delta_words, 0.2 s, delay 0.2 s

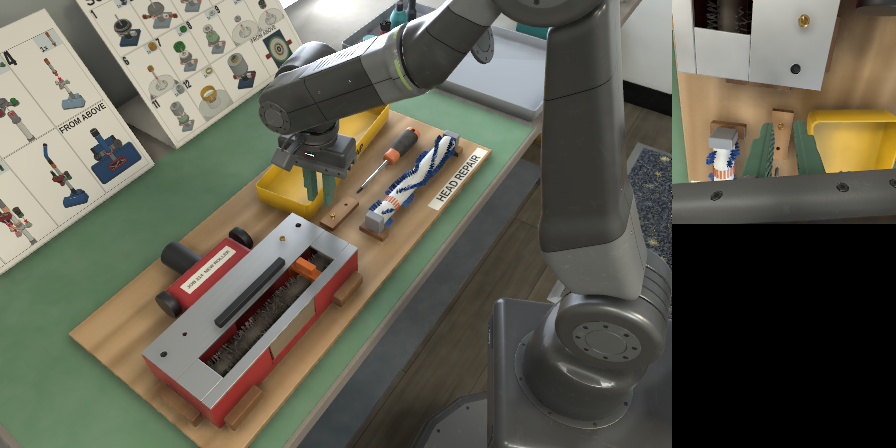R -47 634 646, 0 100 1, -91 0 41, 19. Base. Camera 1600, -3 74 67, 100 3 0

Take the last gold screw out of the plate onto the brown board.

R left 41 up 17 near 51 cw 49 B500500500
